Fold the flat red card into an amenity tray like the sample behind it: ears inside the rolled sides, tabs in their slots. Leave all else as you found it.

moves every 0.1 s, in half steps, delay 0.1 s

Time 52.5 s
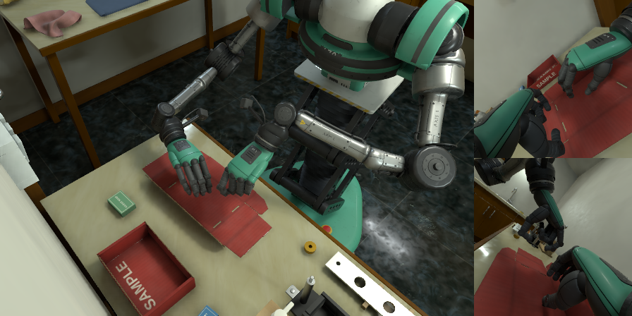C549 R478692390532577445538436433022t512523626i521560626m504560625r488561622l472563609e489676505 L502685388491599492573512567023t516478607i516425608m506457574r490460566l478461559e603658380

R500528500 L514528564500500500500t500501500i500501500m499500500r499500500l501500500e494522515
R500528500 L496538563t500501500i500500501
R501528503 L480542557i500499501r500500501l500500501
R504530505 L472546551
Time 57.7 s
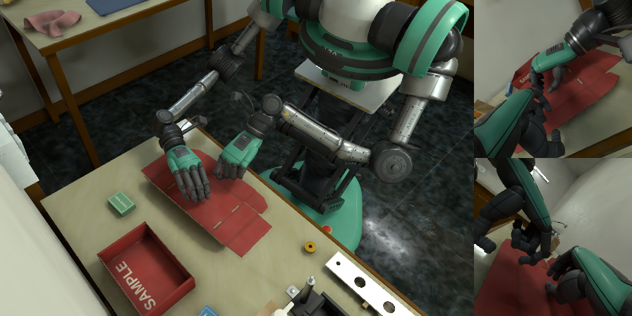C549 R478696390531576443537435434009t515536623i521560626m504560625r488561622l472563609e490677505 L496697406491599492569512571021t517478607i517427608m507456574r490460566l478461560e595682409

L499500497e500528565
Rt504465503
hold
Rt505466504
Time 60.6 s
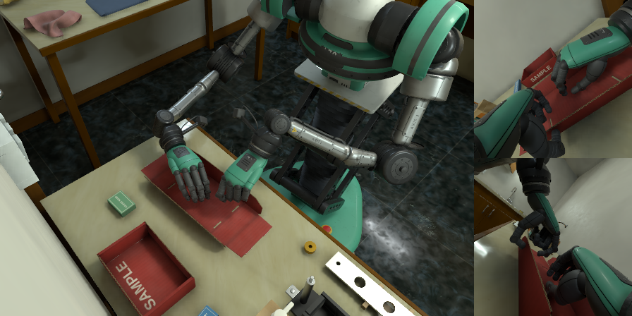C549 R478697390532576444539435435008t514537622i521560626m504560625r488561622l472563609e490677504 L498695387492599491568512572019t517478607i517431607m507457574r490460566l479461559e598681404

R504526502504470500500 L486500479t501488496i502509496r500500497
R504526502504474500500 L482504477t501487496i502509497m500500497r500500497l501500497
L481506476m500500497r500500497l501499497
R504526505t505470504 L480512478t500503502i499494504m500500504r500500502l500500502
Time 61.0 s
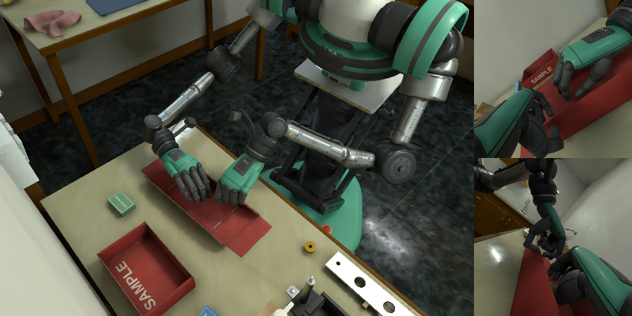C549 R479696390541576450549435442008t514537623i521560626m504560625r488561622l472563609e487672496 L495695383492599491568512572004t518468604i519441604m507457570r490460562l479461556e596679403

R504526505503498499500 L481516481t499507503i498492504r500500502l500501503
L483520485t499507503
L490520488t500505503r500500502l500500502
L494516495501500498500t501501503i500502500
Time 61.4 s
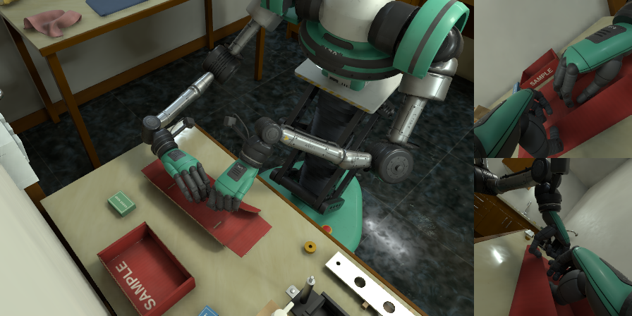C549 R479696390541576449549435443008t513537622i521560626m504560625r488561622l472563609e487672496 L492696381491599491568513572014t516474605i517433608m507457575r490460565l479461559e594679403

L493512514506500492500t501497502i500503500e490486484
Rt507470504 L492508537514500487500i501505500e480476474
L502506544511500488500t502497502i501505500e490484481
L517506540t501502501i500505500e508500497
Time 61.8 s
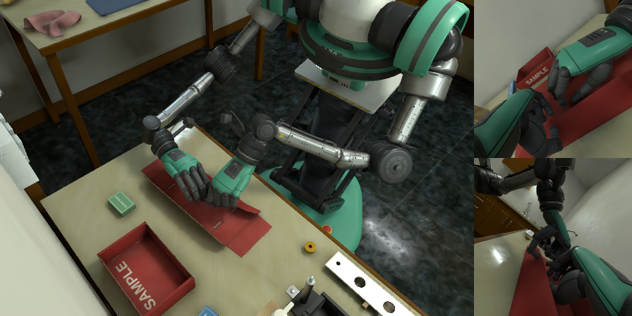C549 R478696390541576449549435443008t514537623i521560626m504560625r488561622l472563609e487672496 L492696387497600497568504573009t517471606i518438608m507457575r490460566l479461560e591676400

Rt506470504 L525508533i500505500
L526510527i500505500
L519514519t500499499i500501499
R503524504t506467503i500503500m500504500r500503500l500504500 L513518514t501493498i501506496m500500499r500500499l500500498
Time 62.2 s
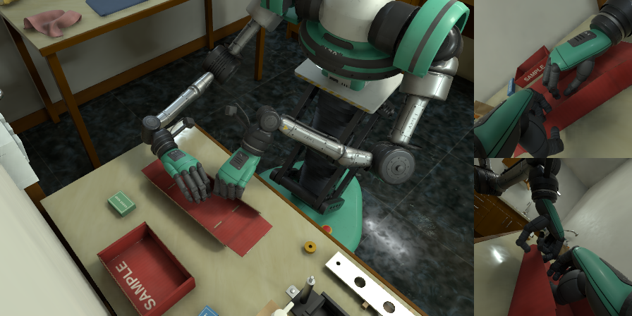C549 R479696390541576449549435443008t515537623i521560626m504560625r488561622l472563609e487672496 L496695392497600496568505573010t517473606i518441609m507456572r490460566l479461560e594677400

R503508504t506465503i500504500r500504500 L509522509t501488496i502511493m500500498r500500497l501500497
R503488504t505464503i500503500r500503500 Lt502486494i503514491m500500497
R503470504t505460501i500507500m500507500r500507500l500506500 Li502512493m500500498r500500497l501499497
R499456506t504460497i500511500m500512500r500510500l500511500 Lt501492498i502511495m499499499r500500497
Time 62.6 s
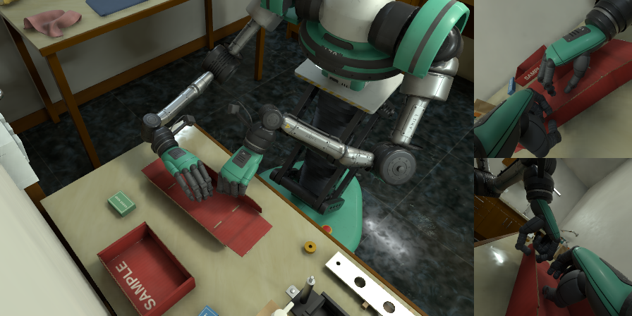C549 R479692390541576451550435442032t518518626i521565626m504565625r487566622l472568610e487672497 L497696392497600496568505573000t518462602i521447604m507456564r490460563l479461557e595677401

R491446513504504500500t501464494i500514500m500514500r500511500l500513500e480490526 L509516514503492499500t501492498i501511495r500500497l500500498
R481438524504510502500t501479494r500510500l500510500 L516516526503486499500t501491497m500499500r500500497l500500498
R476438537504514502500t496515502 L520514535501480498500t501489495i501511495l500500498
R480444548504514502500t496526504 L521512538501480498500i502511496m500500499r500499497l500499498
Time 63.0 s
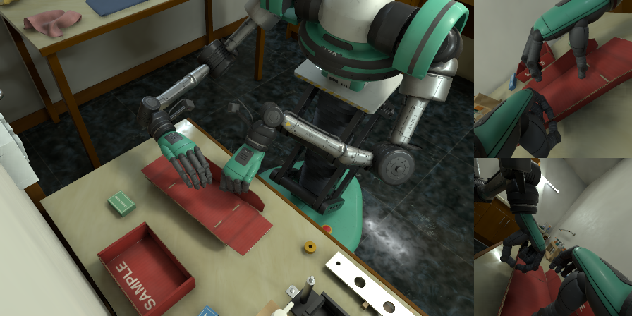C549 R476681395538578450547438438075t519489622i521579626m504579625r487579622l472581610e483671504 L499697396497600497562504578000t518464605i520448604m507455564r491460559l479460554e595679403

R483458559502514501500t496523503 L515510528501494498500
R487470568502512501500t499513500 L507510513501512498500t502487492l500499498
R492486572500512500500 L504510502501524498500t502486491r499499499
R494496573500512500500 L502510501502526496500
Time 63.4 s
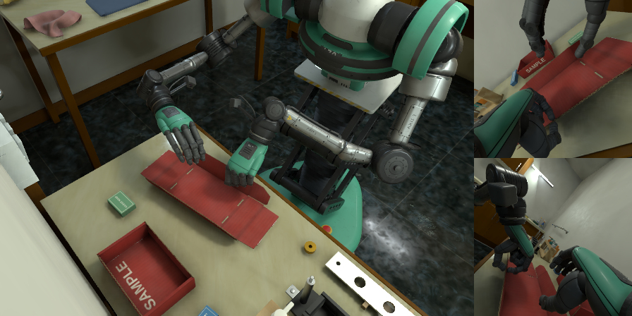C549 R473674408532579448541439433051t515513625i521579626m504579625r487580622l472582610e482671519 L501697399497600497565505576000t518464606i520448605m506455563r490459557l478459551e597680404

R495508574501510498500t500501500 L502514501502518496500
R494516576501510498500 L502518501i502510496r500498499l500499500
R493528571500510500500 L504520502501502498500
R492536563500510500500
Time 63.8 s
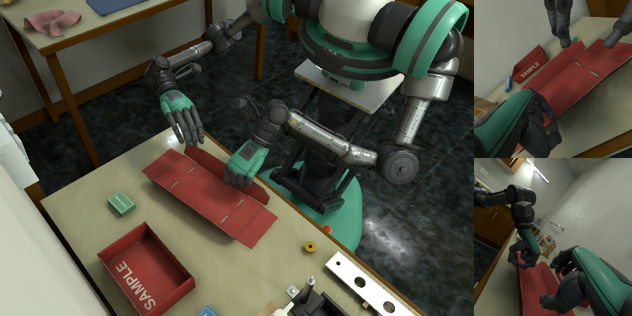C549 R472677423528579445536438430050t515514625i521579626m504579625r487580622l472582610e486671536 L501697399496600497570505571000t519465605i520448604m506455563r490457556l478458551e599680403

R493528539
R497514514501502498500
hold
Li502509498
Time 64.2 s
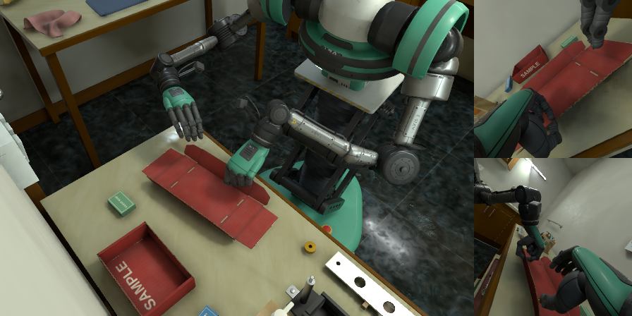C549 R472680428527579444533438429050t515514625i521579626m504579625r487580622l472582610e489672541 L501697399496600497570505571000t519465605i520449604m506455563r490457556l478458551e599680403

hold
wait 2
Lt501485490i501509499
R496502498
hold
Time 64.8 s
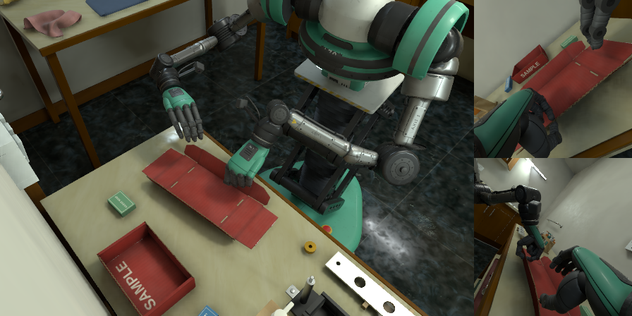C549 R471680428527579445534438429050t515514625i521579626m504579625r487580622l472582610e489672541 L501697399496600497570505571000t519465605i521448604m506455563r490457556l478458551e599680403

hold
hold
L496514495
L489512490
L487510486
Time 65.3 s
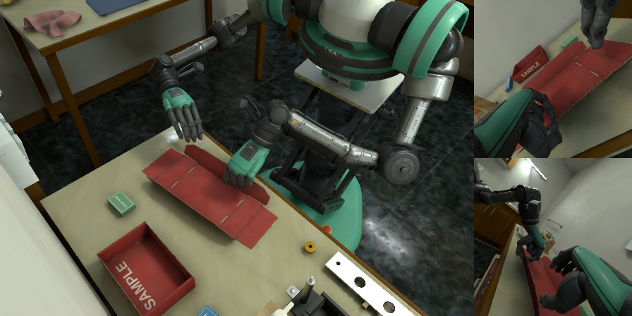C549 R471680428527579444534438429050t515514625i521579626m504579625r487580622l472582610e489672540 L500697399496600497570505571000t519464605i521448605m506455563r490457556l478458551e598679402

L489512487
L495512493
L497512496i501510494
hold
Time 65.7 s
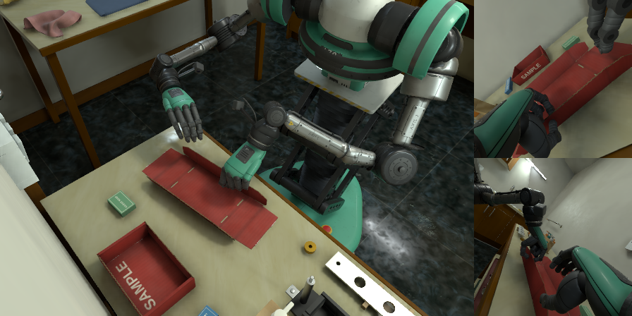C549 R471680428527579444534438429050t515514625i521579626m504579625r487580622l472582610e489672540 L499696397497600497570504571000t519462603i521449608m506455562r490457556l478458551e597679402

hold
hold
R495540484500496500500
R488572467500490500500
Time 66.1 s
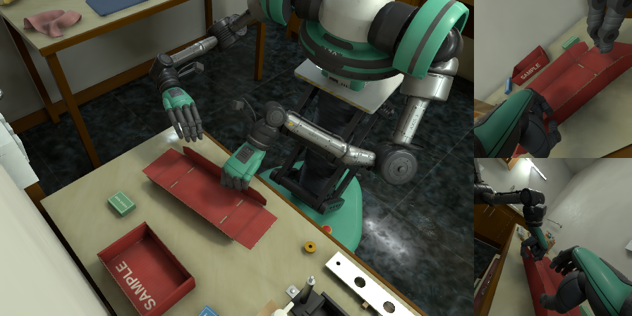C549 R471681428527579444534438429050t515514625i521579626m504579625r487580622l472582610e489672539 L499696397497600497571504571000t519462603i519449607m506455562r490457556l478458551e597679402

R477564448500478500500
R469526439502468501500
R481502432502462501500
R505498433500464500500
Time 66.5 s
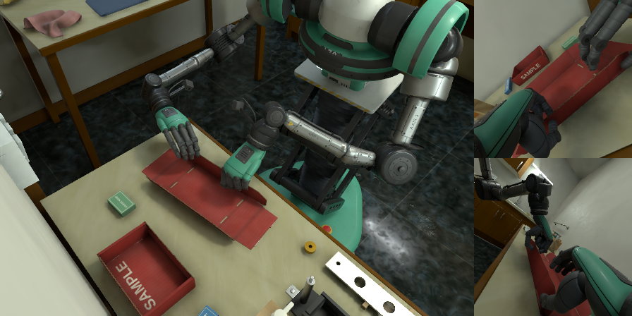C549 R467691418536579450545439435050t516514625i521579626m504579625r487580622l472582610e484673519 L498696397497600497571504571000t519462603i519449607m506455562r490457556l478458551e597679402

R533498445500468500500
R551500463500472500500t499501500
R558500487502482501500
R552502504e508512520
